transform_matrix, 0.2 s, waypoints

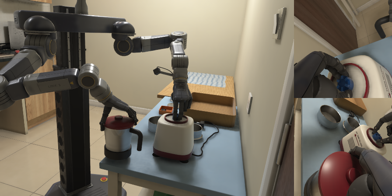R 422 -54 142, 0 0 -100, 9 100 0, 96, tips 15 -10 122, 22 120 114, 4 117 118, -12 116 117, -28 113 96. L 521 178 166, 0 0 -100, -78 62 0, 22, tips 15 -29 123, 24 -66 125, 5 -66 124, -10 -43 56, -22 -42 51. Base. Camera 1133 -526 516, -72 63 -29, 65 76 5
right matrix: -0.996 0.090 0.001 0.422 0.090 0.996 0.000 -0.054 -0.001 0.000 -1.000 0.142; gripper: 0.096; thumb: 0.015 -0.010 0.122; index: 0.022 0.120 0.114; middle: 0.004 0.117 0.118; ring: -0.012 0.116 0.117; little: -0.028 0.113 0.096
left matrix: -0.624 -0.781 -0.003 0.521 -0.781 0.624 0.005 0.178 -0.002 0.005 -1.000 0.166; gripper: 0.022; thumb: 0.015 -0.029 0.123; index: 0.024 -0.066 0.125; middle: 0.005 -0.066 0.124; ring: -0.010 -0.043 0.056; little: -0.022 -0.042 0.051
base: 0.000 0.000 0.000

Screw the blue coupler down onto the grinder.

right matrix: -0.996 0.090 0.003 0.422 0.090 0.996 0.000 -0.053 -0.003 0.000 -1.000 0.144; thumb: 0.012 0.029 0.123; index: 0.018 0.099 0.120; middle: 0.006 0.098 0.121; ring: -0.009 0.107 0.120; little: -0.028 0.114 0.095
left matrix: -0.816 -0.579 0.000 0.522 -0.579 0.816 0.000 0.178 -0.001 0.000 -1.000 0.167; gripper: 0.007; thumb: 0.016 -0.058 0.111; index: 0.022 -0.052 0.120; middle: 0.005 -0.054 0.119; ring: -0.011 -0.043 0.056; little: -0.021 -0.041 0.052
